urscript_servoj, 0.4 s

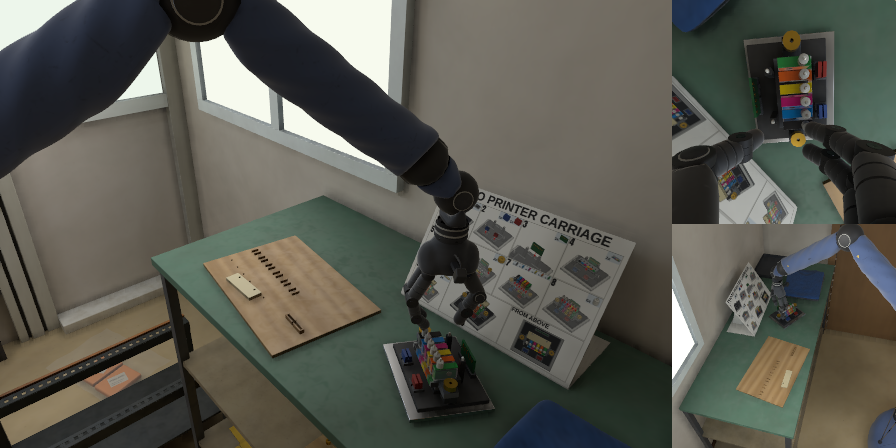R joints 20 128 -103 80 -14 46 8, -76 -1102 110, 0 1 -100, 44 90 0, 49, tips 0 -37 177, 15 35 177, -15 35 178. Torso joints 627. Base. Camera -692 -567 736, 79 -39 -47, -45 -89 -1
servoj([0.3484, 2.2388, -1.8057, 1.3926, -0.2374, 0.7952, 0.1426])
rq_move(173)
set_thumb([0.000, -0.037, 0.177])
set_index([0.015, 0.035, 0.177])
set_middle([-0.015, 0.035, 0.178])
set_torso([0.627])
set_base([0.000, 0.000, 0.0000])

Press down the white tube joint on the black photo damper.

servoj([0.3429, 2.2503, -1.7987, 1.4033, -0.2393, 0.7915, 0.1426])
rq_move(172)
set_index([0.015, 0.036, 0.179])
set_middle([-0.015, 0.036, 0.178])
set_base([0.000, 0.000, 0.0003])
